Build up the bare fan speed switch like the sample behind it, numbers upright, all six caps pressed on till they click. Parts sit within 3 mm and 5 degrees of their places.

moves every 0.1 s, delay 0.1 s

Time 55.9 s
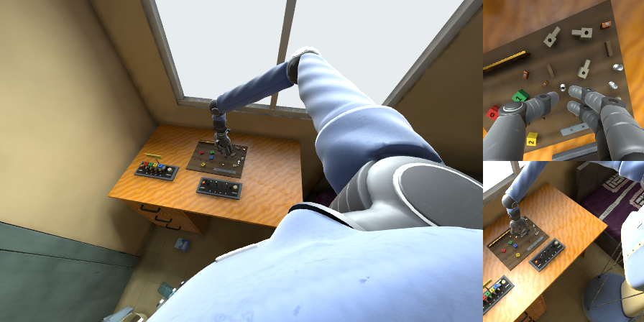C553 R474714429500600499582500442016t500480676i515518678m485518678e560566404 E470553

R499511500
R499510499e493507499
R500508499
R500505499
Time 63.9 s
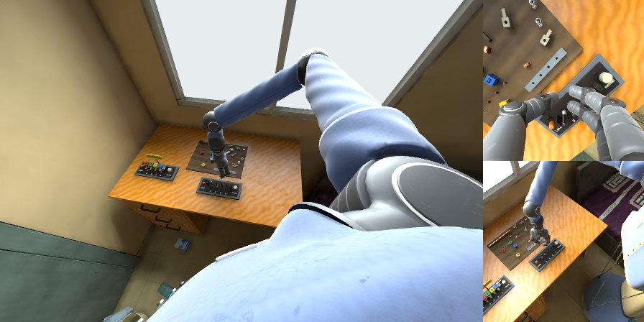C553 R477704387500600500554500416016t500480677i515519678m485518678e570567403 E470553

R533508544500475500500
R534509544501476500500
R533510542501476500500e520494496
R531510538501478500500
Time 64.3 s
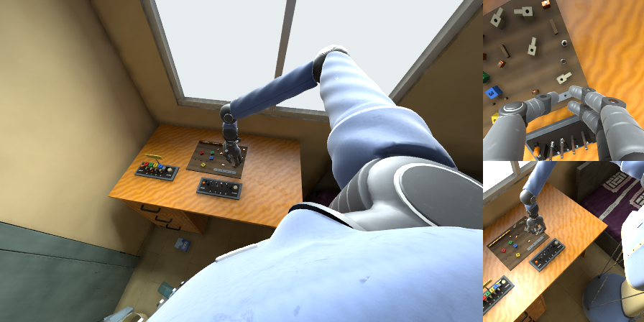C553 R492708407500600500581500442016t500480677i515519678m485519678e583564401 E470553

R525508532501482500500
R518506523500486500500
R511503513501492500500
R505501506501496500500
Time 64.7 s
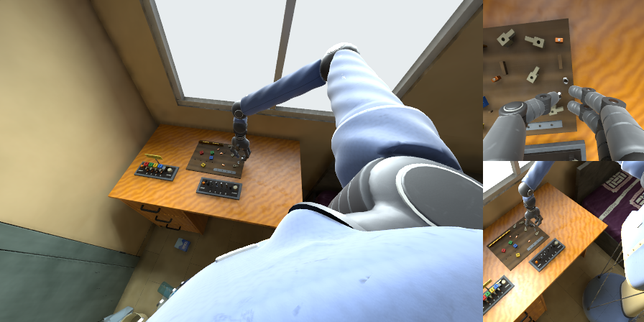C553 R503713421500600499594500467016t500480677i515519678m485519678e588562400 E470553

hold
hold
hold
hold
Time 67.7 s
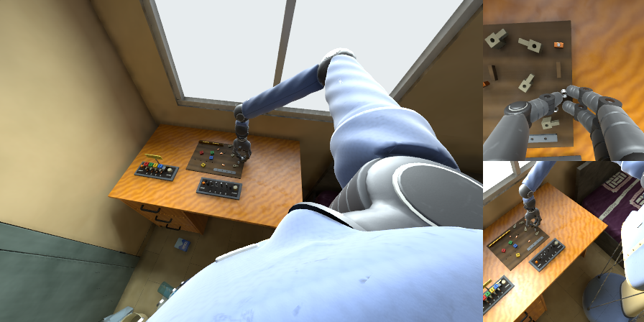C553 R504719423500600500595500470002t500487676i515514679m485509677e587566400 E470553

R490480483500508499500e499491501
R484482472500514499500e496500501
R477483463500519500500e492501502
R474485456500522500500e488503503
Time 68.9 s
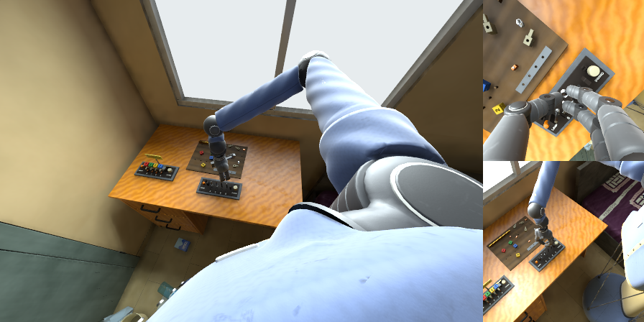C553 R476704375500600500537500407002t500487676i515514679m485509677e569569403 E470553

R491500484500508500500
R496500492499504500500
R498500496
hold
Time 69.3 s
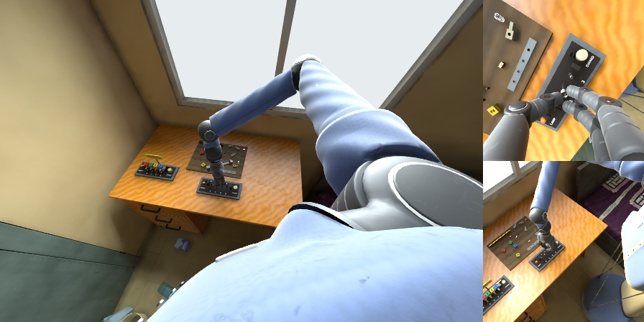C553 R472705369500600500526500403002t500487676i515514679m485509677e563572404 E470553

hold
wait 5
R500501499
R500503499
R500504499501500500500
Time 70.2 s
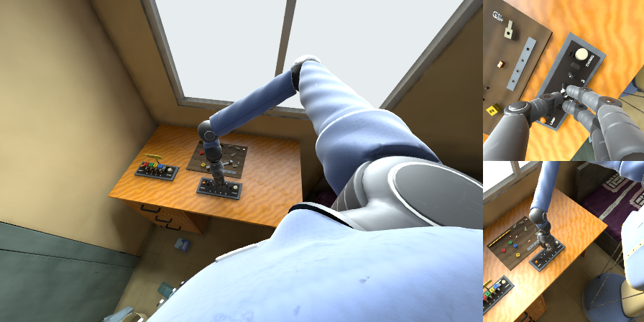C553 R472705369500600500526500404002t500487676i515514679m485509677e563572403 E470553

R500503499
R500504499
R500506499
R500509499
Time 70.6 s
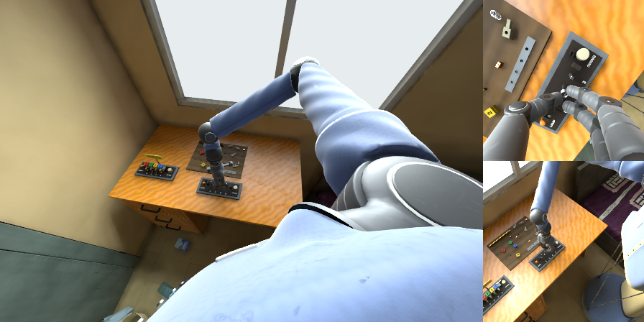C553 R472707370500600500526500404002t500487676i515514679m485509677e563574403 E470553

R500512498
R499514498
R499514499
R500511499
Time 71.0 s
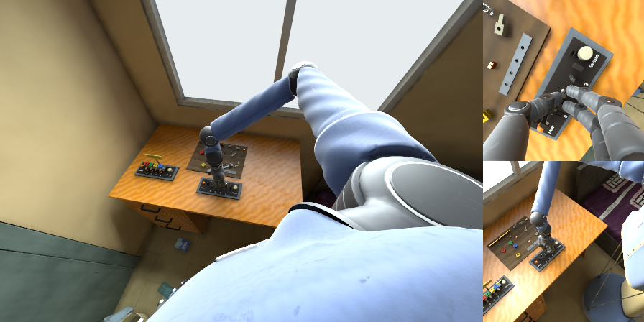C553 R472713369500600500527500404002t500487677i515514678m485509677e562577403 E470553

R500508498
R500505498
R500502499
R500500499
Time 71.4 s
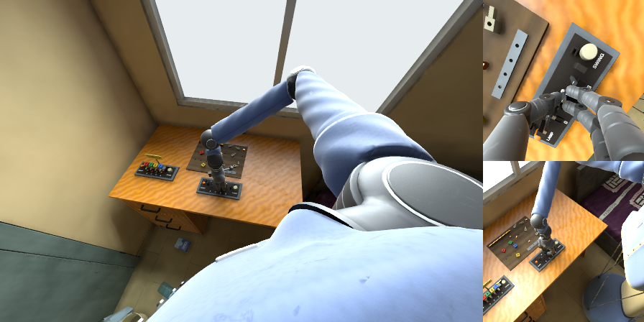C553 R472717369500600500526500404002t500487677i515514678m485509677e562580402 E470553

hold
hold
Rt500501499i500498499
Rt500499500i500499500
Rt500499500i500501500m500502500
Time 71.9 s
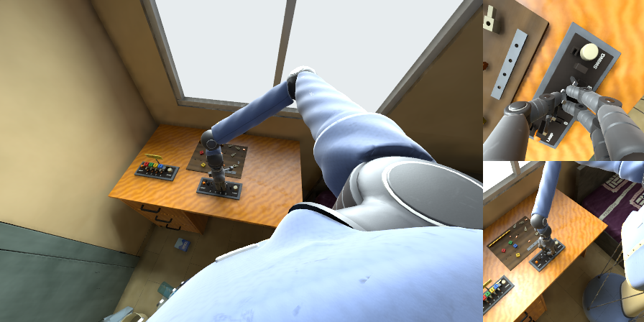C553 R472718370500600500526500404003t500486677i515514678m485509677e562581402 E470553

Rt500498500i500502500m500503500
hold
Rm500501500
R499495499i500499500m500502500
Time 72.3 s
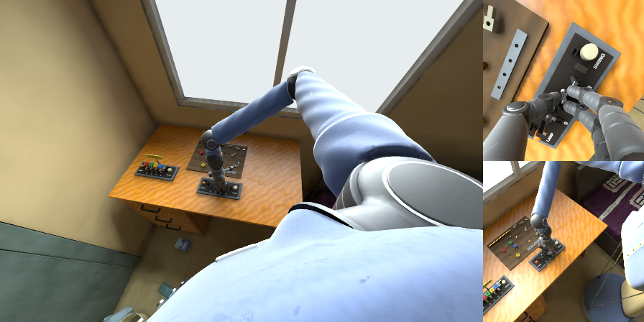C553 R472718370500600500526500404007t500484677i515516679m485511677e562581402 E470553

R499488499e500490502
R500481499m500502501e501487502
R500474498m500502501
R501474500500501500500
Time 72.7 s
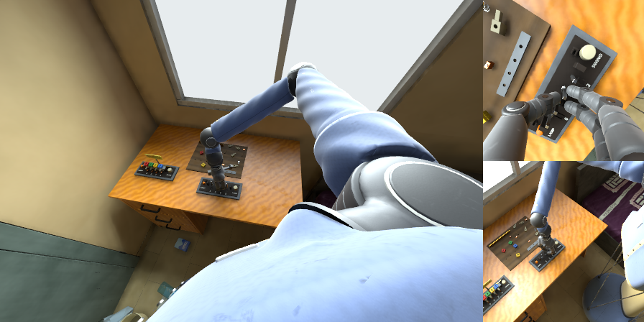C553 R472713369500600500527500404008t500484677i515515678m485513677e562577403 E470553

R501479501500503500500
R504486506500508499500t500496500i500504500m500505500
R507491513500515499500
R510495520500523500500
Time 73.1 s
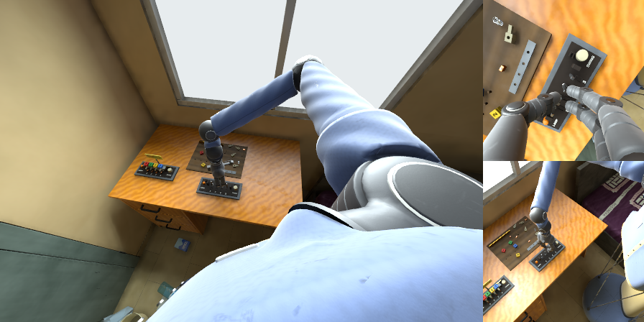C553 R473704371500600501520501402010t500483677i515515678m485515678e565572403 E470553

R514498526500530500500m500501500e526500497
R517500529500533500500e526501496
R517503529500534500500e524501496
R516505530500535500500
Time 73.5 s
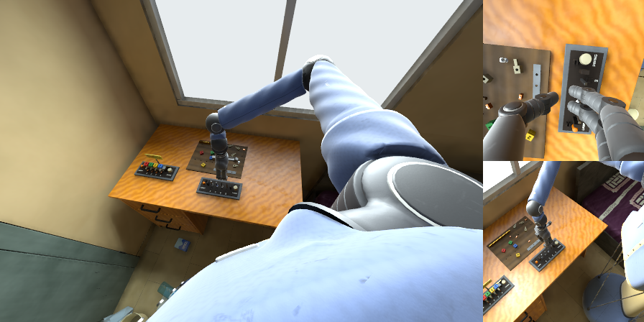C553 R479704382500600500478500402016t500480677i515519679m485519678e575572402 E470553

R516505530501534500500
R517506529501534500500
R516507529501534500500
R516507530501534500500e516506495
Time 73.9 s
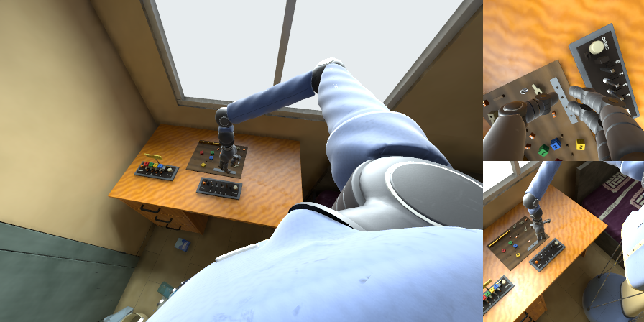C553 R487707396500600500431500427016t500480677i515519679m485519678e584574400 E470553

R517508529500534500500e514506495
R516507529501534500500e514507495
R515506528501533500500e513508495
R513505524501528500500e509507496
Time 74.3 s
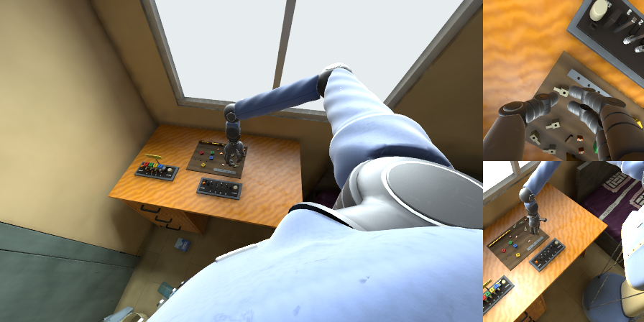C553 R494711410500600500404500472016t500480677i515519679m485519678e590577398 E470553

R511504519501522500500e507505497
R507502512501515500500
R504501505500508500500
R501500502
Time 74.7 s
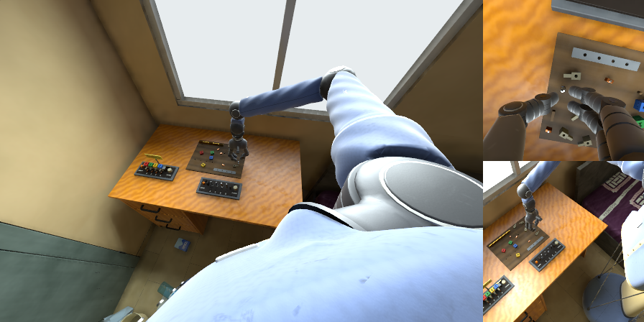C553 R499713419500600500400500507016t500480677i515519679m485519678e593579396 E470553

R500499500
R500498498501500500500
R500498498
hold
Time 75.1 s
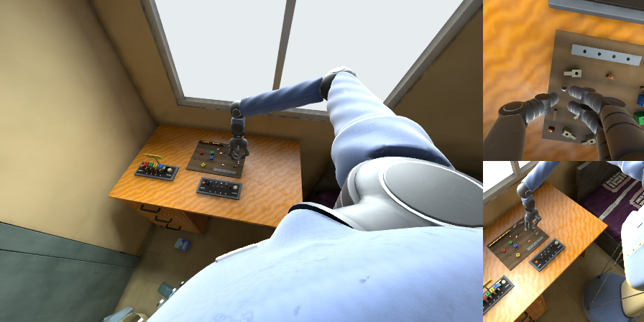C553 R499713420500600500400500509016t500480677i515519679m485519678e593579396 E470553

hold
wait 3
R499503499
R499507499
R499510499
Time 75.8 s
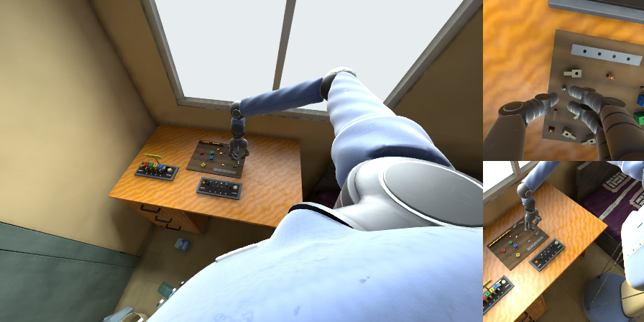C553 R499714420500600500400500509016t500480677i515519679m485519678e593579396 E470553

R500512498
R500511498
R500508499
R500505499
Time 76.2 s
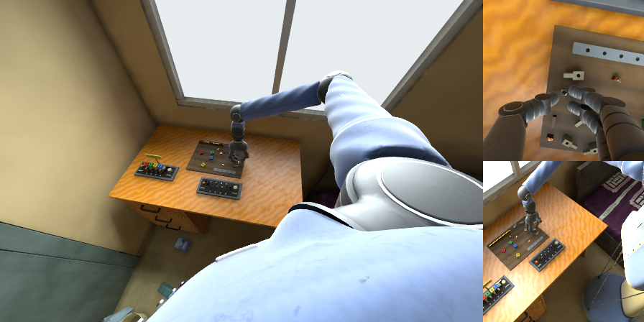C553 R499720419500600500400500509016t500480677i515519679m485519678e592582396 E470553

R499503498
hold
hold
R500498499t500504500i500495500m500496500
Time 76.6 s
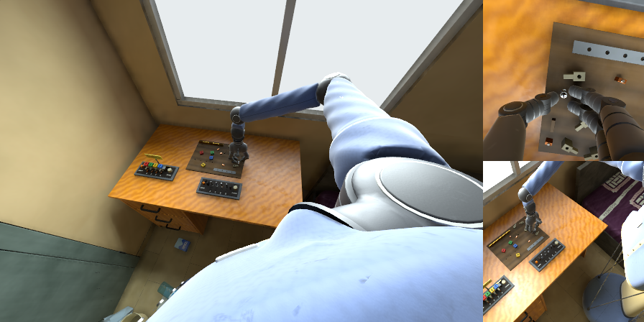C553 R499722419500600500400500509016t500480677i515519679m485519678e591584396 E470553

Rt500505500i500494500m500495500
Rt500505500i500494500m500495500
Rt500505500i500494500m500495500
Rt500500499i500499499m500495500
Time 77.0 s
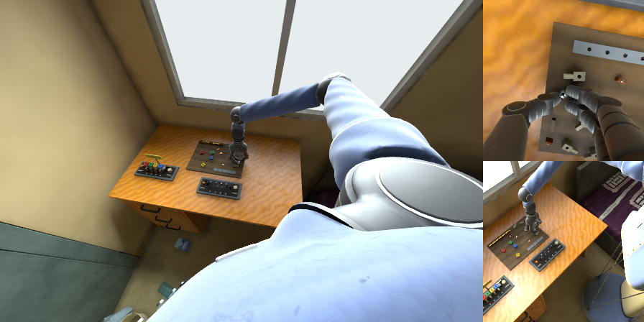C553 R499722420500600500400500509007t500484677i515514679m485514678e591584396 E470553

Rt500499500i500499499m500495500
Rt500502499i500496498m500499499
Rt500505499i500495499m500499499
hold
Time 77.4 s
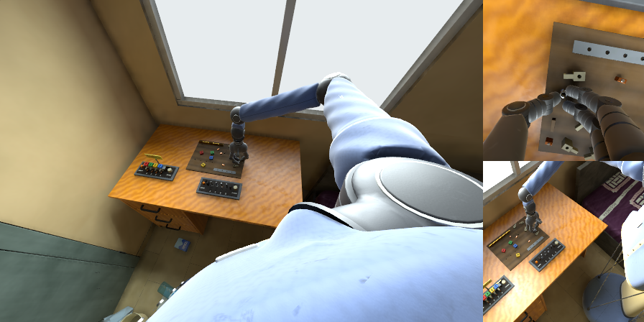C553 R499722420500600500400500509004t500484677i515513678m485509678e591584396 E470553

hold
Ri500495498
hold
hold
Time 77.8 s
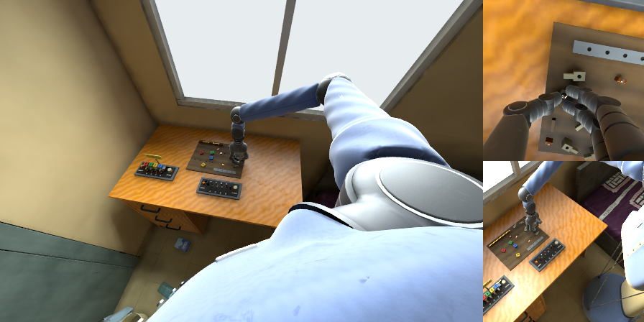C553 R499722420500600500400500509003t500486677i515513679m485509677e591584396 E470553

R500494499
R499490498
R499485497500498500500
R498482494500495500500e501489502
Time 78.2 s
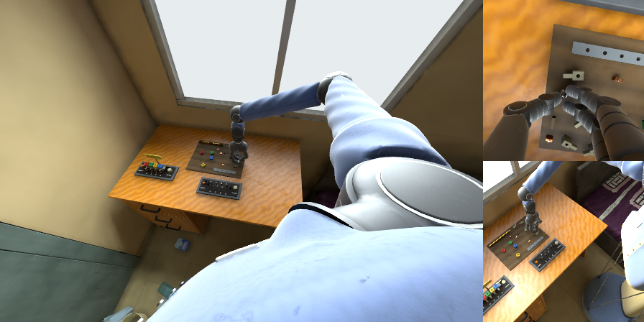C553 R499719419500600500400500509003t500486677i515513679m485509677e592583396 E470553

R495481486500489500500
R491482478500481500500
R489485470500474500500
R487486465500470499500
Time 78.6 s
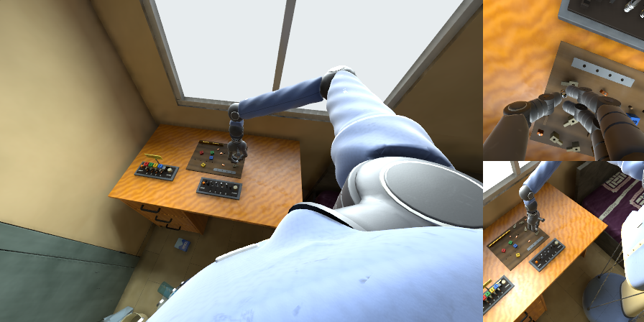C553 R496712412499600501401499487003t500486677i515513679m485509677e593578397 E470553

R486488463499468499500
R486489462499467499500e488492505
R486490462500467500500
R485490462500467500500
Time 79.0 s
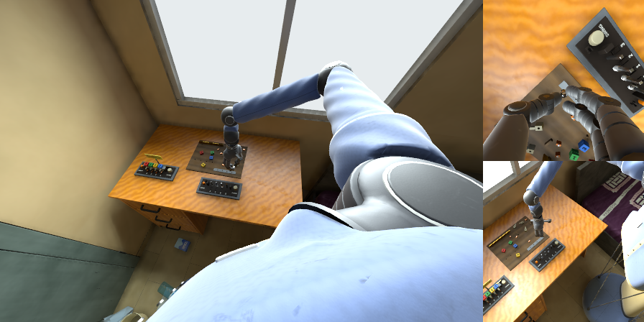C553 R490707396500600501419500441003t500486677i515513679m485509677e588575398 E470553

R486493462499467499500
R485494463499467499500e481498505
R486495464499468500500e482496505
R487496466500470500500
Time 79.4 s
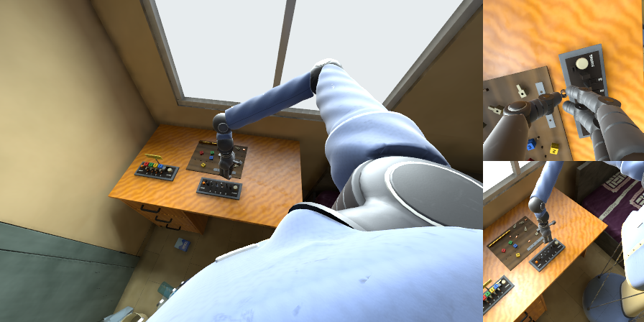C553 R484705380500600500459500409003t500486677i515513679m485509677e581574401 E470553

R490498472500476500500
R493500478499483500500
R496501487499490500500
R498500493500495500500
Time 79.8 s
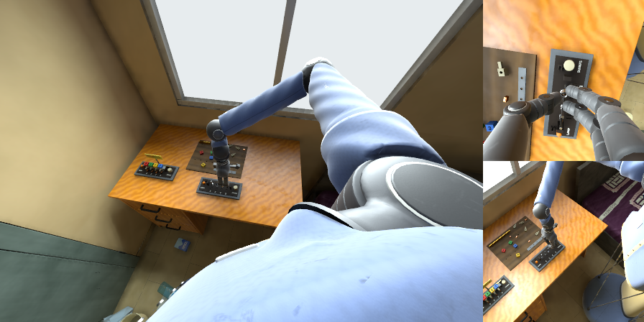C553 R481704370500600500491500400003t500486677i515513679m485509677e573574402 E470553

R499499497500498500500
hold
R499499499
hold
hold
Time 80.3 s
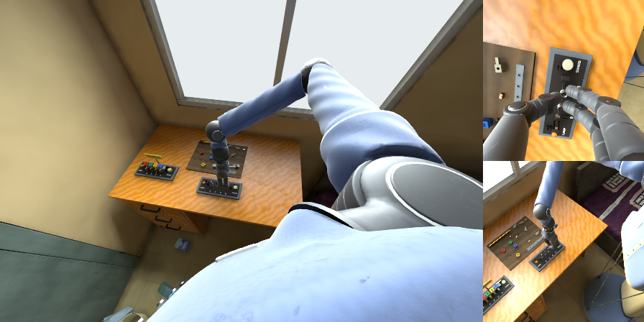C553 R480705369500600500494500400003t500486677i515513679m485509677e572574402 E470553

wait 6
R500501499
R500503499
R500503498
R500503498
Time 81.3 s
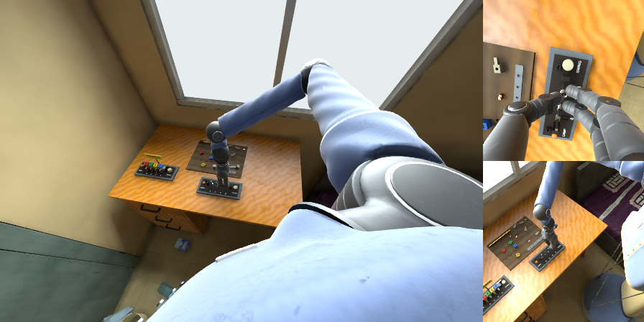C553 R480706369500600500494500400003t500486677i515513679m485509677e572575402 E470553

R500504498
R499506498
R499509498
R500512498
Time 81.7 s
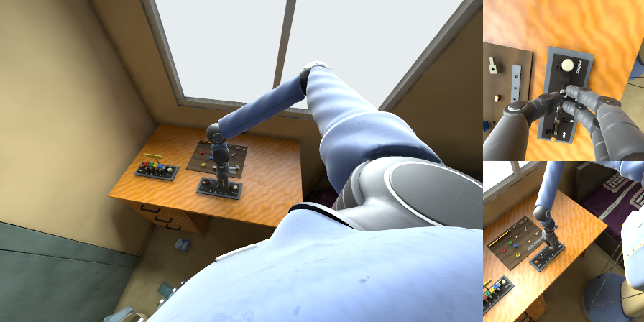C553 R480709369500600500494500400003t500486677i515513679m485509677e572576402 E470553

R500514499
R500514499e497508498
R500511498e497504499
R500508498e501504499
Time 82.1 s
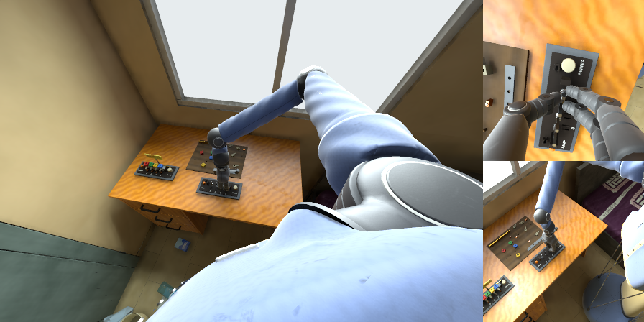C553 R480715368500600500494500400003t500485677i515513679m485509677e570580401 E470553

R500505499e503504499
R500502499e502503499
Re501503499
R500499498
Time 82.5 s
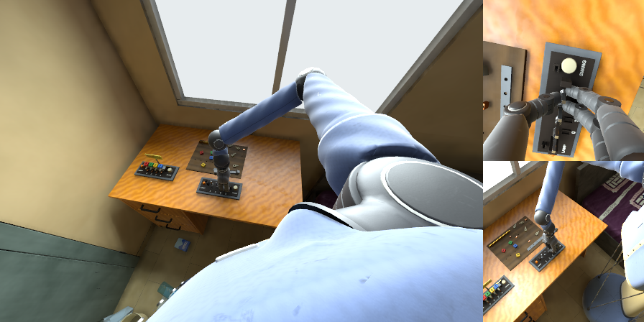C553 R480718369500600500494500400003t500485677i515513679m485509677e570581401 E470553

hold
hold
Rt500503499i500497499
Rt500501500i500499500
Rt500499500i500501500m500501500
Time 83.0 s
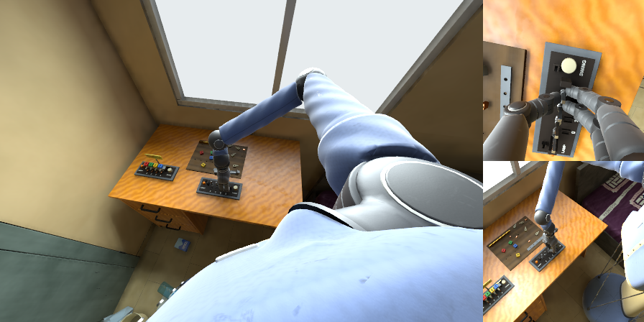C553 R480718368500600500494500400003t500485677i515513679m485509677e570582401 E470553

Rt500498500i500502500m500503500
hold
hold
R500498499
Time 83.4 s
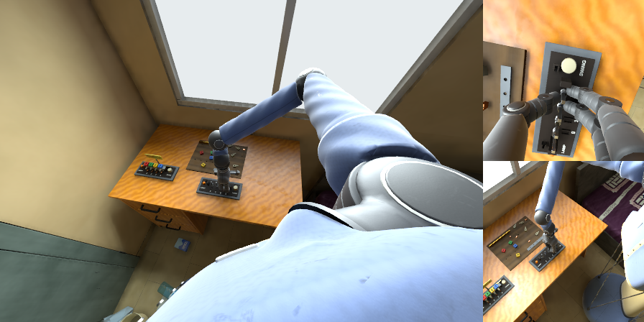C553 R480718368500600500494500400007t500483677i515515679m485511677e570582401 E470553

R500491499
R499483499
R499476499
R500472500m500502500
